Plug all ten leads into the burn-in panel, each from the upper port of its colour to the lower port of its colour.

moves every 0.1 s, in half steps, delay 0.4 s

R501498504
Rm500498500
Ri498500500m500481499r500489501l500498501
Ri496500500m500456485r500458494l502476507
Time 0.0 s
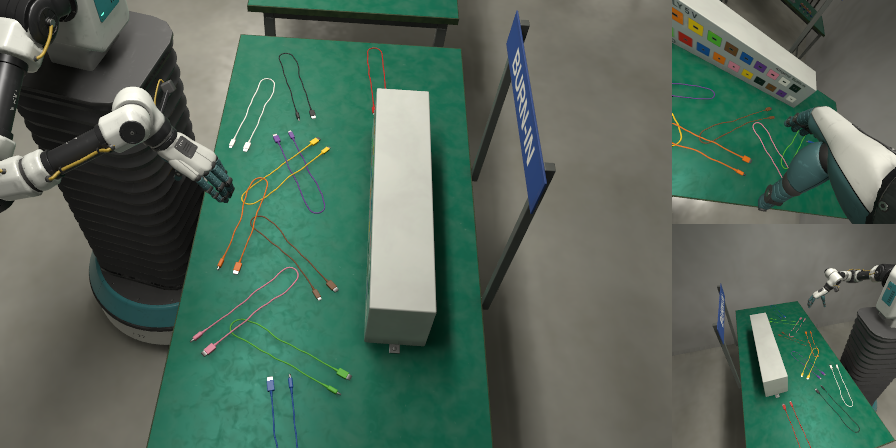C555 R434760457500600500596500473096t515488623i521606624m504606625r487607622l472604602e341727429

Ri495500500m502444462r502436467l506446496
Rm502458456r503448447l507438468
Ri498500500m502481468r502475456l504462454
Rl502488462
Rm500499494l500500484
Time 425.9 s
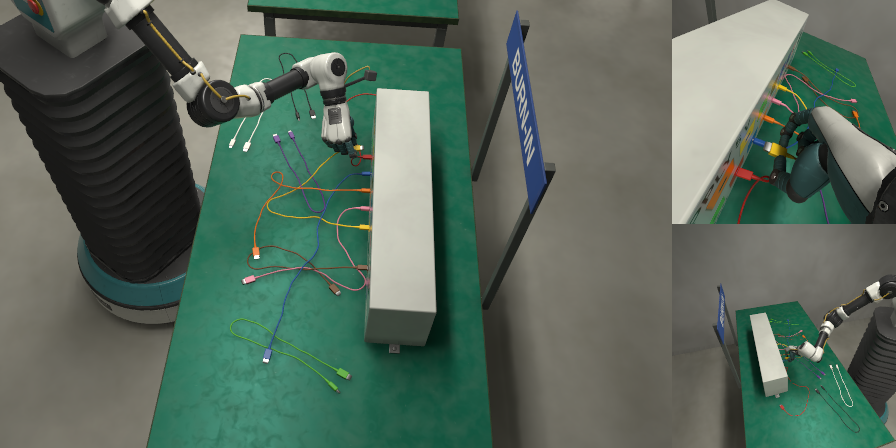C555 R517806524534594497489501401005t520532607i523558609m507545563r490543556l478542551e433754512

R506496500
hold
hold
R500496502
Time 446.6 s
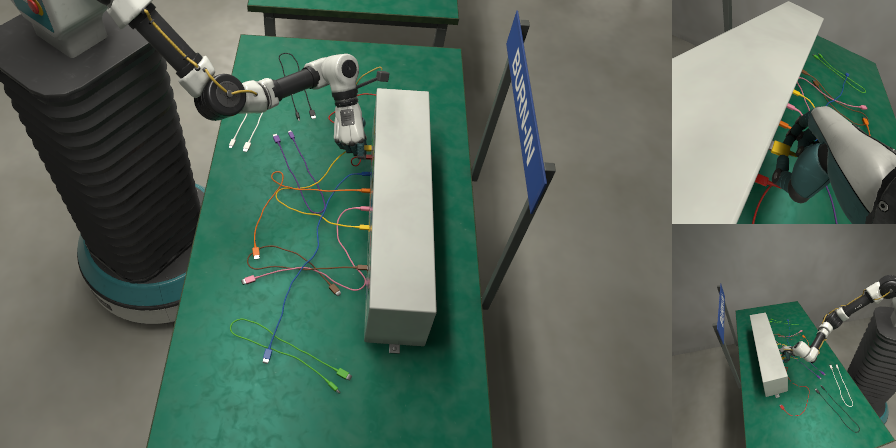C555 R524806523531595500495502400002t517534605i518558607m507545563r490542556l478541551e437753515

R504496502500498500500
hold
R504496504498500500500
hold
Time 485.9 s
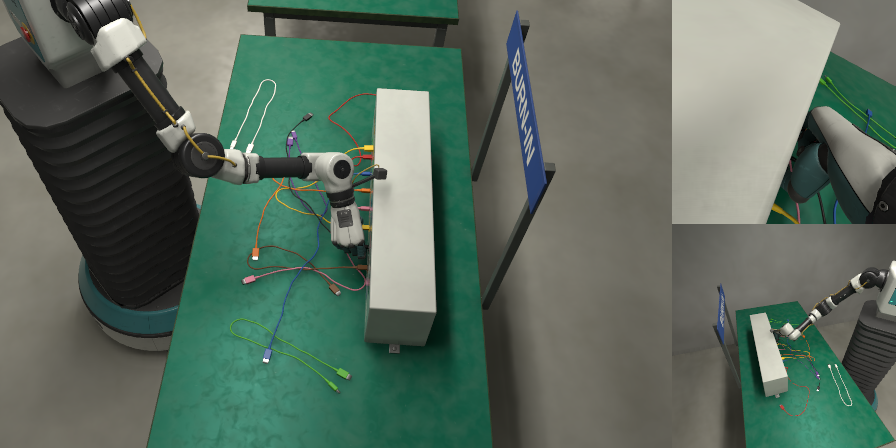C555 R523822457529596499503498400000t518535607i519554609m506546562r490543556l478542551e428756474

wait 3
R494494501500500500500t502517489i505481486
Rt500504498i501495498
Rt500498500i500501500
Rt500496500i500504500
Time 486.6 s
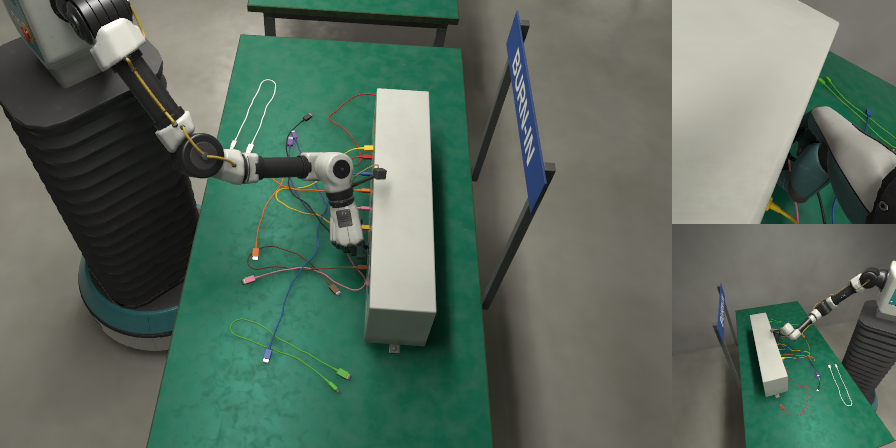C555 R522822457529596499503498400000t518535607i519554609m506546562r490543556l478542551e428756474

Rt500494500i499508499m500500501r500500501l500500501
Rt499492499i498511498m500499505r500498504l500499504
Rt499497500i499507499m500499506r500499504l500499503
R498498500t500501500m500500506r500498506l501498505
R496492501t500502500m500500506r500499505l500499503
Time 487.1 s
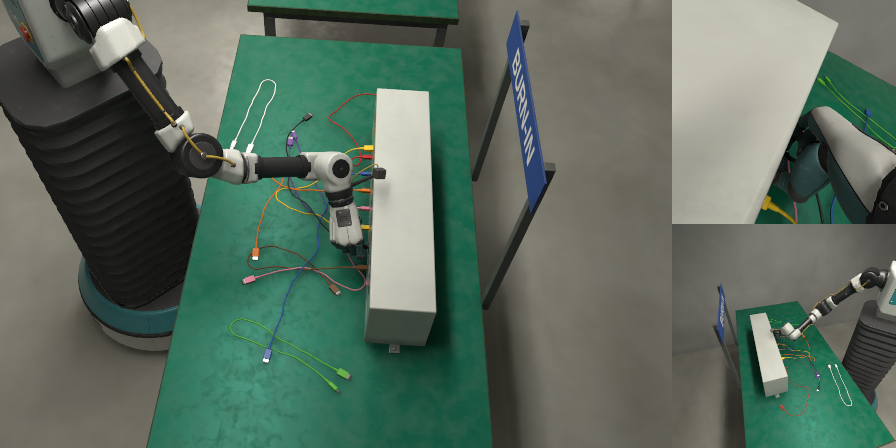C555 R522821457529596500503499400005t518532607i519557609m506546562r490543556l478542551e428756474

R488478502m500499505r500500504l500500503
R474462502500504500500m500499504r500500502l500500502
R446456506502510498500m500499503r500500502
R430464522501514496500t499495500i499505500l501500501
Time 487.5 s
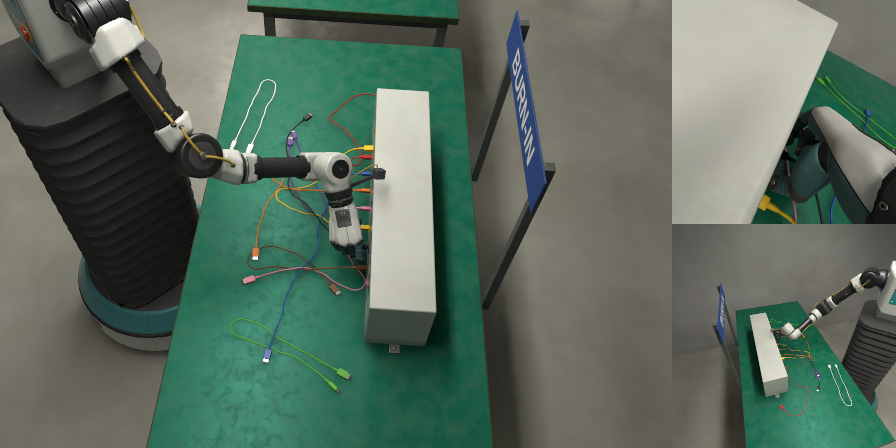C555 R522821457529596500503499400013t518527607i517565608m506545568r490541560l478540555e428756474

R443482556501518492500l501500501
R472498589500522486500r500500501
R498512611499524480500i500502500
R510516612497522480500t500499500l500499501
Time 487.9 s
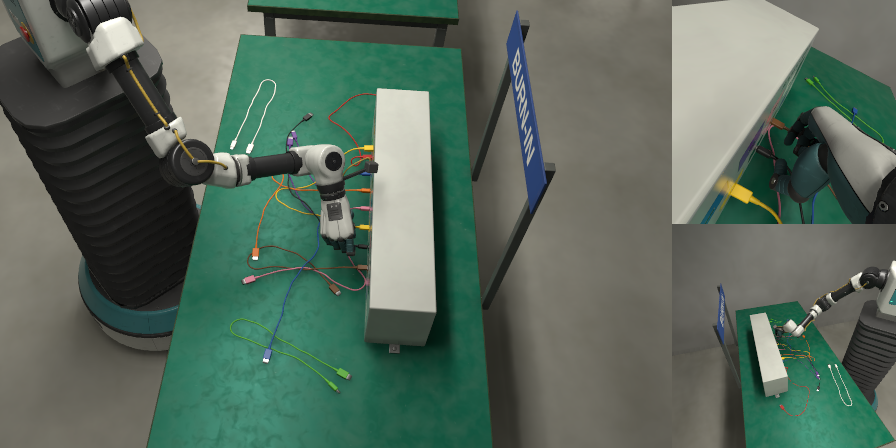C555 R515815458530595499499499400011t518528607i517566608m506543574r490541565l478540558e425752465

R513514591498516484500
R509508561496510488500
R502504530499506494500
hold
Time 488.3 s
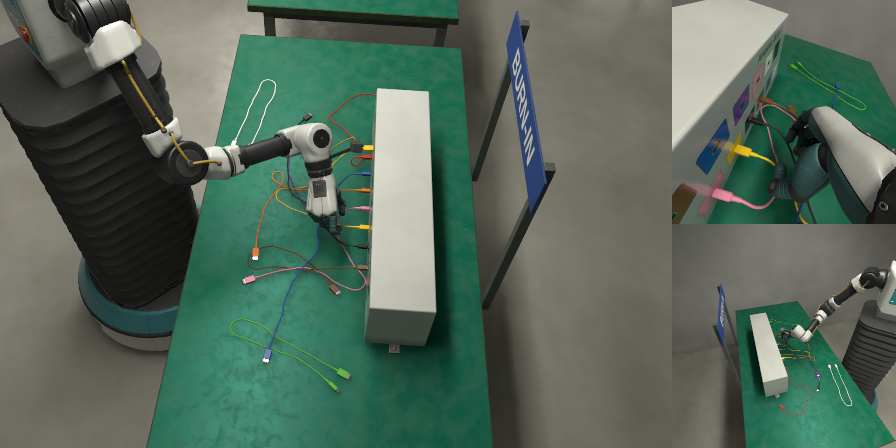C555 R510815475540591493484500401019t517524607i517571608m506543574r490540566l479540559e420760473

hold
hold
hold
B499499498
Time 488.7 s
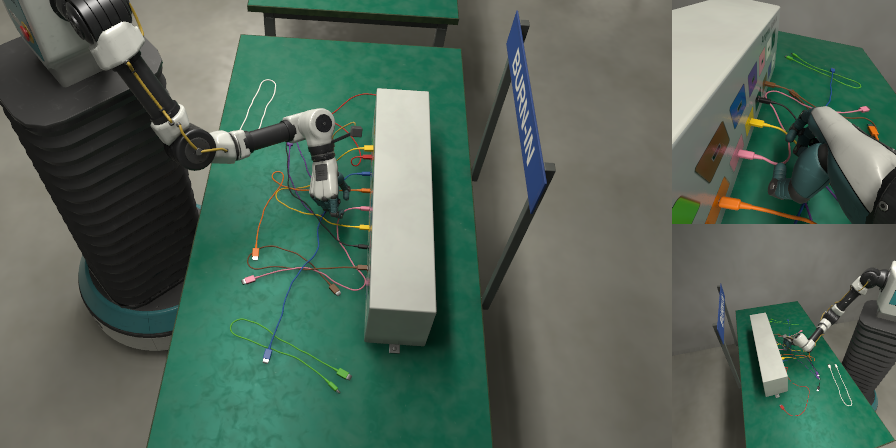C555 R512817486545589489477500403019t517523607i517571608m506543574r490540566l479539560e421767489

B497495486
B492489468
B487484452
B485481445
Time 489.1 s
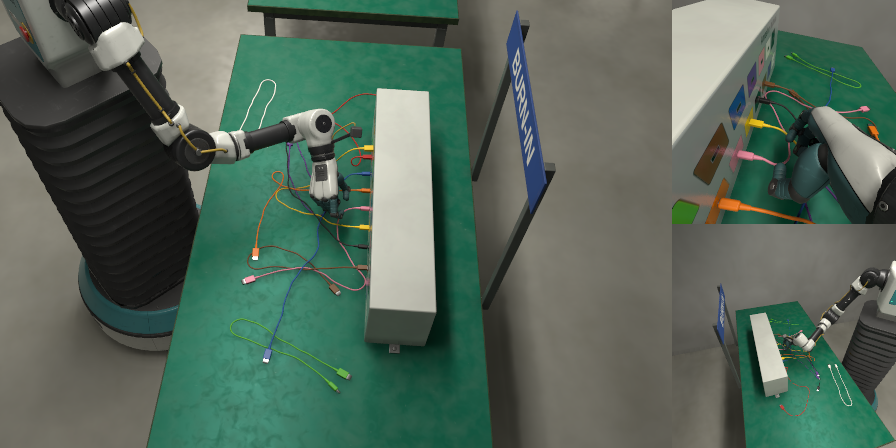C555 R512817486545589489477500403019t517523607i517571608m506543574r490540566l479539560e421767489

B485481446
B488484455
B493491473
hold
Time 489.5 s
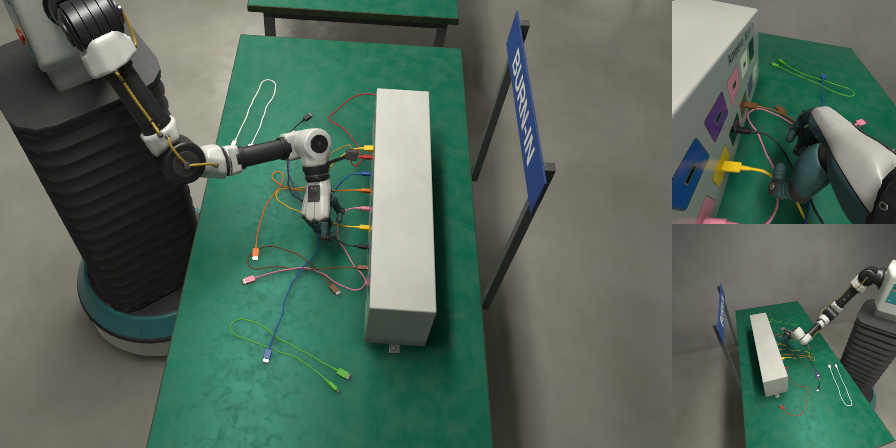C555 R507817468544589485469500405019t517523607i517571608m506543574r490540566l479539560e416766479

hold
R503496507498500501500
hold
R500500494
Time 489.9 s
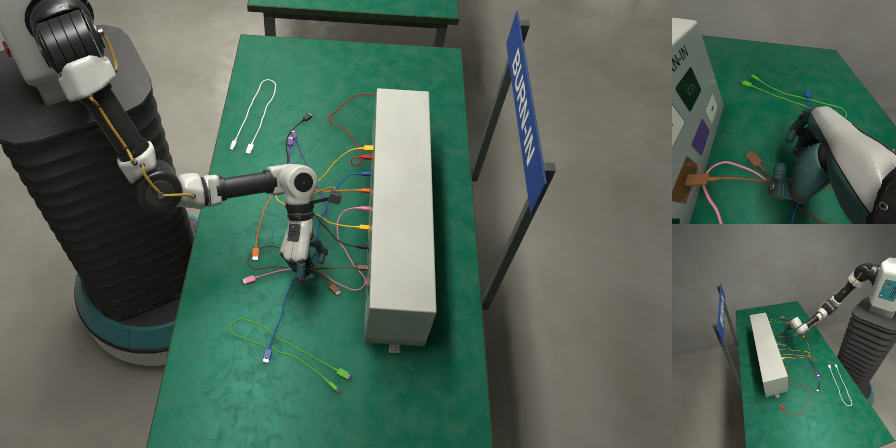C555 R495817438542589480456501410019t517523607i517571608m506543574r490540566l479539560e408767463

hold
hold
hold
hold
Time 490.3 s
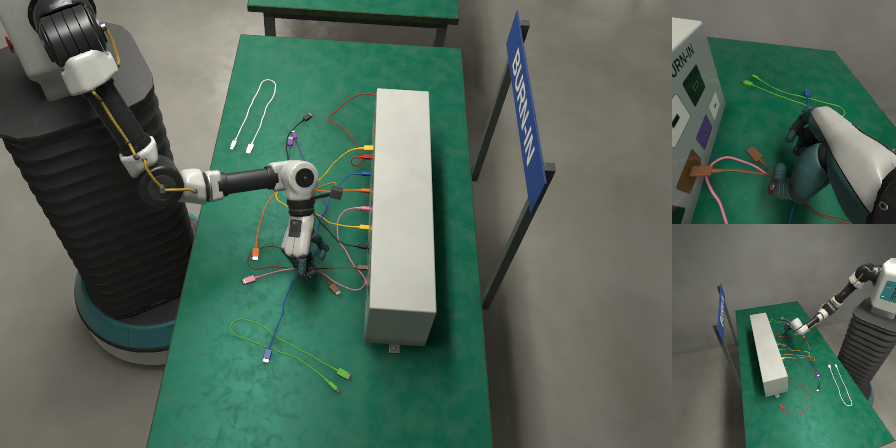C555 R496817441542589480457500410019t517523607i517571608m506543574r490540566l479539560e408767463

hold
hold
R512514493499500496500
R526532484497498492500
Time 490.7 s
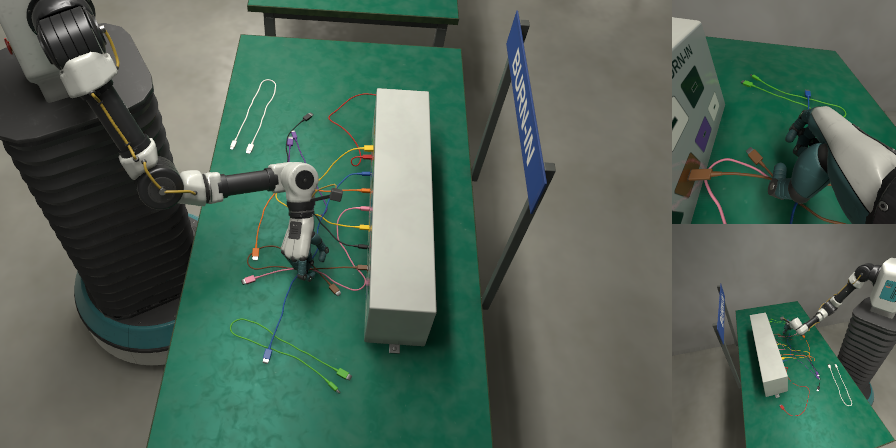C555 R496817440542589480457500410019t517523607i517571608m506543574r490540566l479539560e408767463

R540548477494498489500
R545552477493498488500
R534546483497498491500
R518536491498498494500
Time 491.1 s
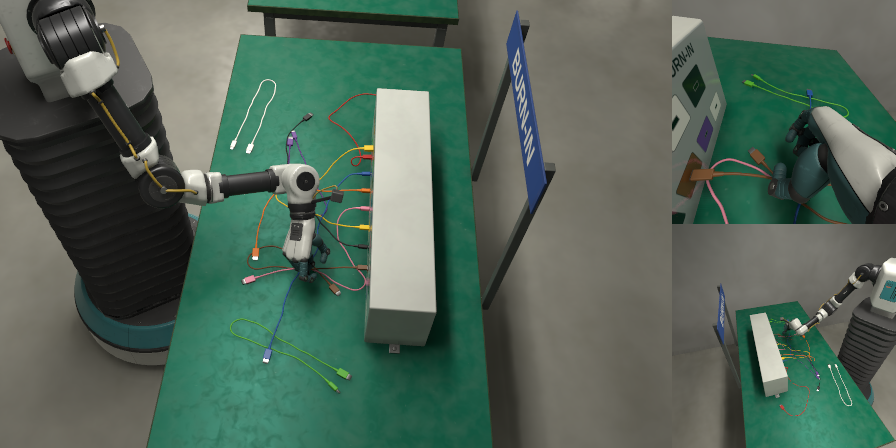C555 R497818440542588480457500410019t517523607i517571608m506543574r490540566l479539560e408766464

R507528495
R500524500499500498500
R498512501
hold
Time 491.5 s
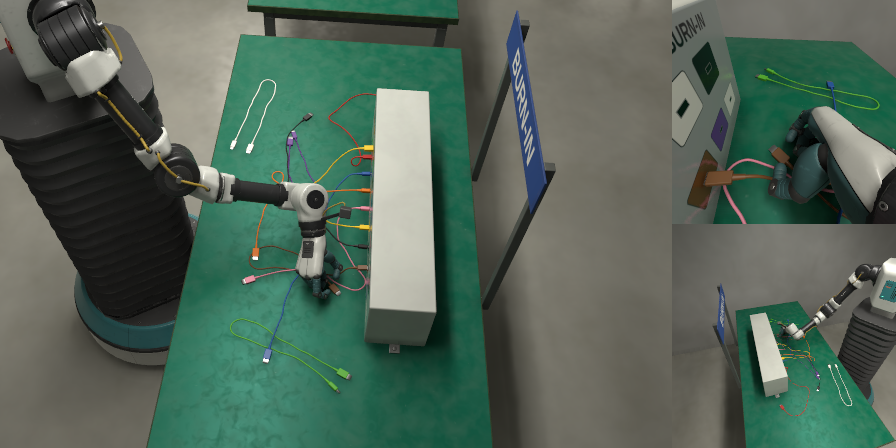C555 R505829435549584477458500409019t517523607i517571608m506543574r490540566l479539560e416765471

Rt499499501
hold
hold
Rt498499502
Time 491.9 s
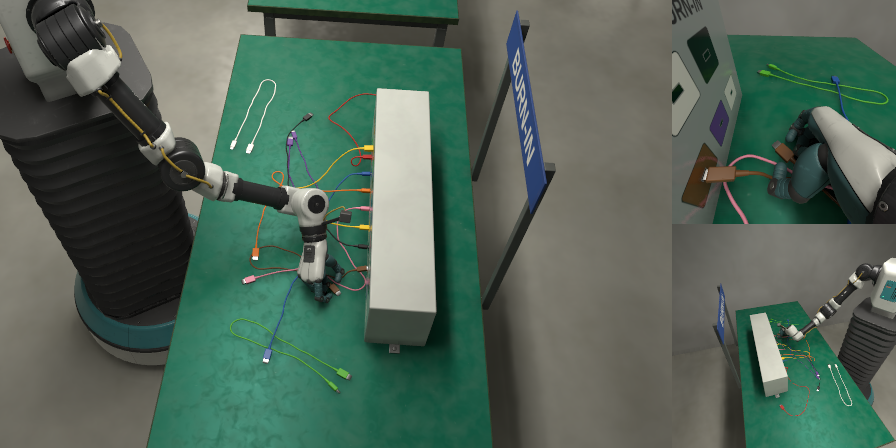C555 R507832435550583477459500409019t518524605i517571607m506543574r490540566l479539560e419764474

Rr499500500
Ri499500501
Rt498498503
hold
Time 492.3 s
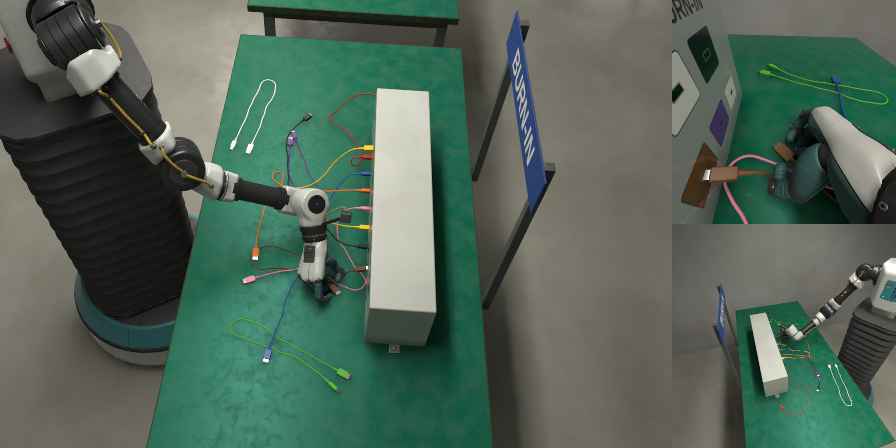C555 R507833434550584477458500409019t517523605i517571607m506543574r490540566l479539560e419764474

hold
Rr501500500
hold
hold
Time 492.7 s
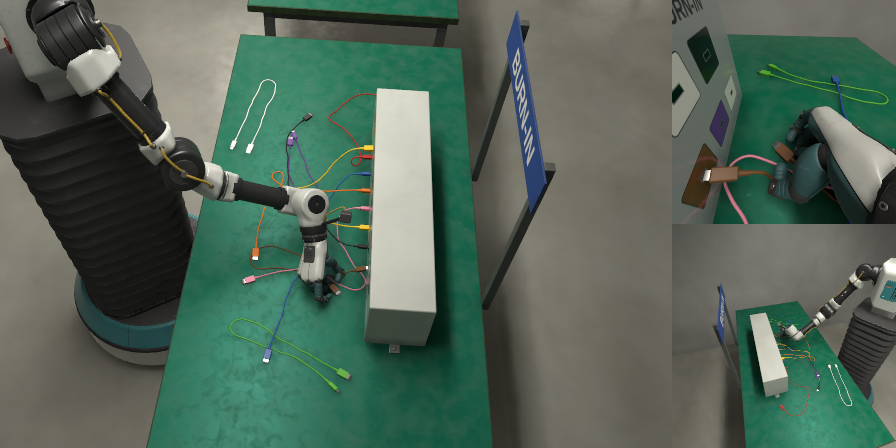C555 R507832434550583477458500409019t517523606i517571607m506543574r489540566l479539560e419764474

Rt498498503
R496506501t500504501i500495500
hold
hold
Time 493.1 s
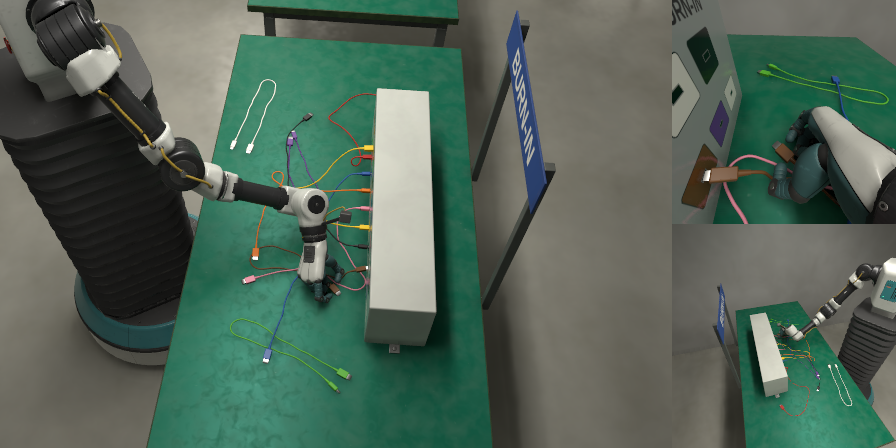C555 R507832434550583477459500409019t517523606i517570608m506543574r490540566l479539560e419764474

Rt500498500i501495500
hold
Rt499498501i500495500
Ri500495500
Rt499499501i500495500
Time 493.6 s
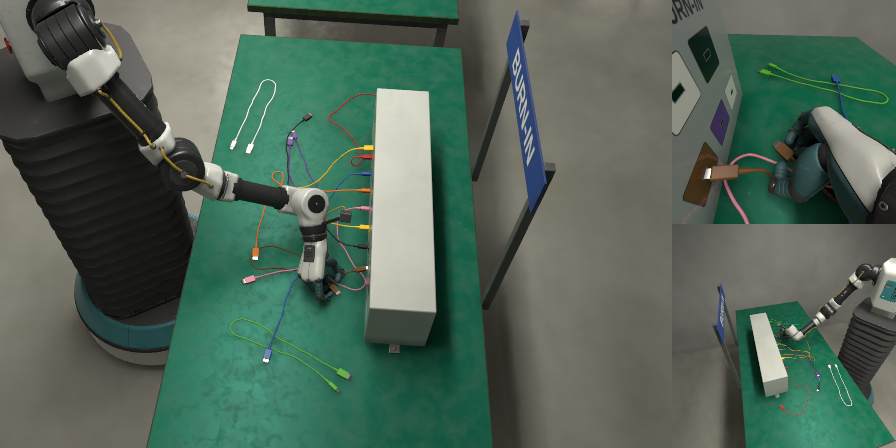C555 R507832435550584478459500409015t517525606i517566608m506543574r490540566l479539560e419764474

Ri500495500
Ri500495500
Ri500495500
Ri500495500
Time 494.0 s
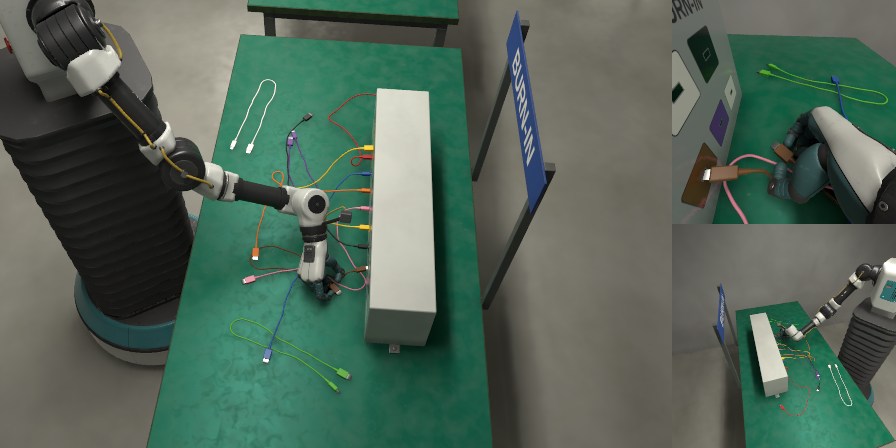C555 R507833435550584477458500409014t518524605i518562607m506543574r490540565l479539560e419764474

Ri501495500
Rt500506500i501495497m500500499l500501499
Rt501514497i503489492m500500497r500500498l501501498
Rt501522493i504483487r500500497l501500497
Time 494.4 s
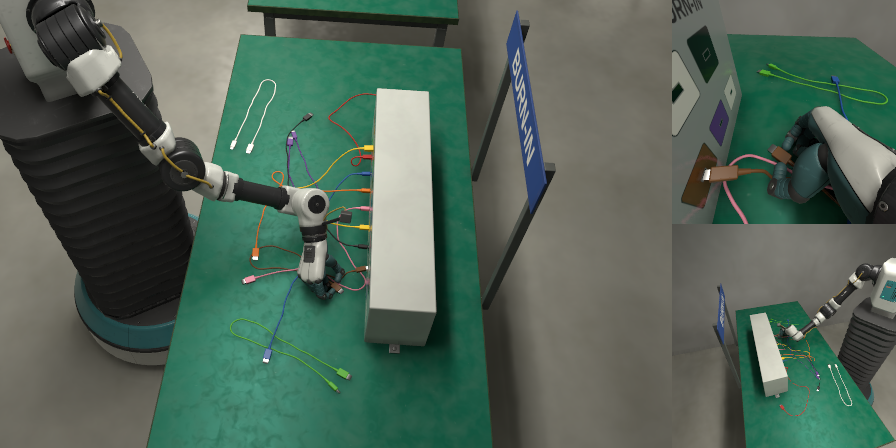C555 R507833434550584477458500409011t518523605i519556608m506543574r490540566l479539560e419764474

R497500497t501521491i504481486m500500497l501500497
R496488495t501520490i505478485m500500497r500500497
R493476494498500501500t501520488i505477483m500500497r500500497l500500498
R487458499i505476482m500500497l500500498
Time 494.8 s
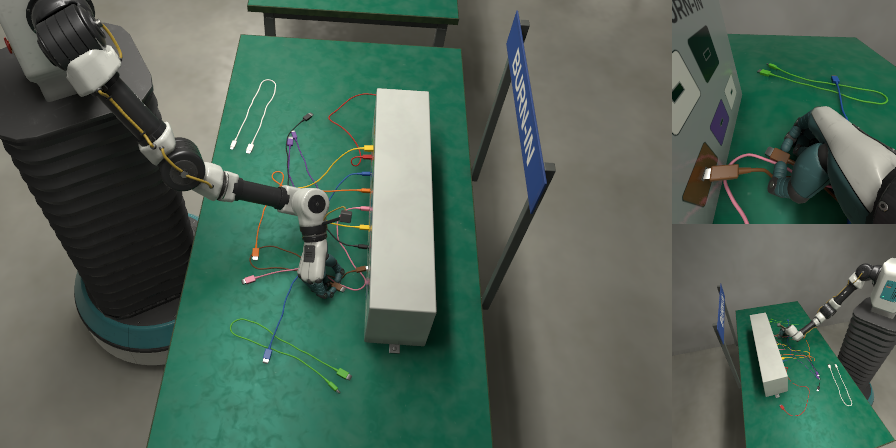C555 R507833435550584477458500409008t518525606i519553608m506543574r490540566l479539559e419764474

R468454506500494500500t501515491i505479486m500500497r500500497l500500498
R434468512500488500500t500510493i503483489m500500497l500501498
R405486514500482500500t500512492i504481487m500500497r500501497l500501498
R394496514500480500500t501514490i505479485m500500497l500501498
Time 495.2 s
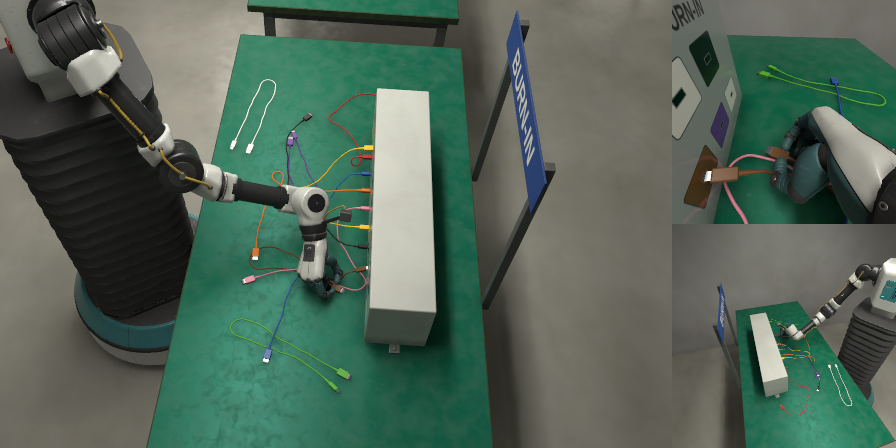C555 R506831434550584477458500409004t518531608i519556611m507543569r491540562l479539556e417765472

R415500508500482500500t501516489i505478483l500501498
R469508497500486500500t501518488i505476482m500501498r499501499
R522514485500490500500r499501499l500501499
R553518482t500514491i504480486m500501499r499501499l500501499
